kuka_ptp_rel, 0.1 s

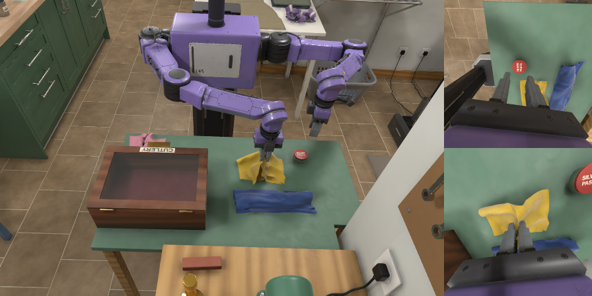R joints 89 -19 87 56 -56 -106 108, 450 193 78, 0 0 -100, -1 100 0, 11. L joints 89 90 103 125 -40 -124 -21, 382 367 160, 0 0 -100, 99 -17 0, 34. Torso joints 749. Base. Camera 1200 9 931, -68 2 -73, -1 100 4

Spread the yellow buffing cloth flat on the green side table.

R: PTP_REL {A1 1.60, A2 1.45, A3 0.17, A4 2.94, A5 1.69, A6 -0.50, A7 1.73}
R: GRIP(6.1)
